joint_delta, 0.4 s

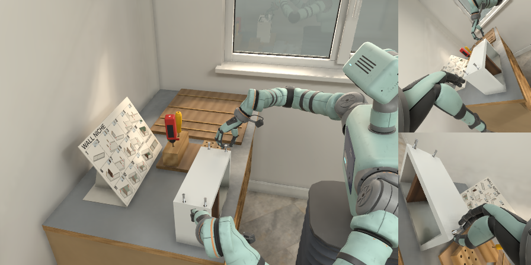R joints 63 57 -40 120 87 -99 77, 498 -140 216, 2 1 -100, 93 36 3, 20, tips 13 23 104, 20 56 105, 5 56 105. L joints 29 53 14 106 122 -105 4, 480 315 234, 15 -21 -97, -55 79 -26, 81, tips 12 10 103, 20 -89 104, 5 -90 106. Torso joints 242. Base. Camera 330 887 912, 22 -82 -52, -97 -25 -2

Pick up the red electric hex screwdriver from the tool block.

R525512510499528493488517t500489500i500511500m500511500 Lt500500500i500500500m500501500 B500500500
